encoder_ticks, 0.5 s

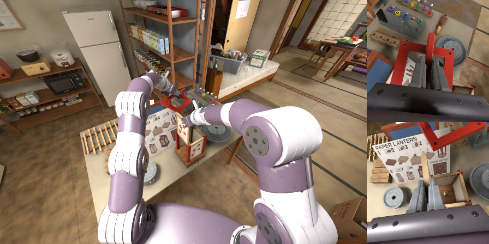R joints -27 16 14 101 65 14 103, 513 95 1177, 50 50 -71, 70 -71 0, 11. L joints 8 54 -14 67 39 43 121, 719 184 1203, 61 -35 -72, -49 -87 1, 14. Torso joints 790. Base. Camera 24 16 1668, 69 12 -71, 18 -98 0
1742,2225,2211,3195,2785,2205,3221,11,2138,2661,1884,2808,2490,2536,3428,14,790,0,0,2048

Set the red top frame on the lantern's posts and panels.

1741,2172,2411,3098,2991,2191,3010,8,2138,2661,1884,2809,2490,2536,3428,0,790,0,0,2048
